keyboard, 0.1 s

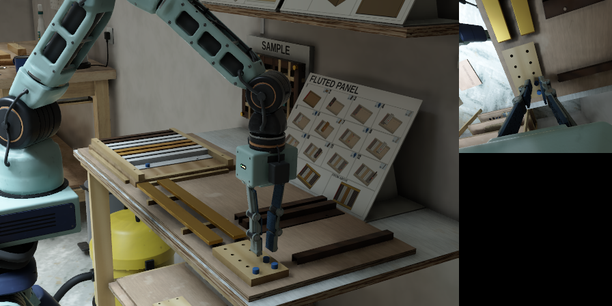R 65 493 1070, -1 100 1, 87 1 48, 21. Base. Camera 1418, 0 29 96, 100 0 0

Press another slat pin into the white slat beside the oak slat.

> d1 f5
